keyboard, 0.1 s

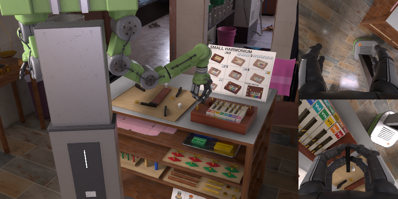R 245 796 1567, 1 100 -2, -91 0 -42, 6, tips 19 -12 146, 18 11 146, -18 10 146, -18 -12 146. L -668 704 1734, 0 100 0, 100 0 2, 126, tips 18 74 147, 18 -74 147, -18 -74 147, -18 74 147. Base. Camera 1715, -2 45 89, 100 4 0

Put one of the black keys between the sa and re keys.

R> d15 r1 w3 e11 x6
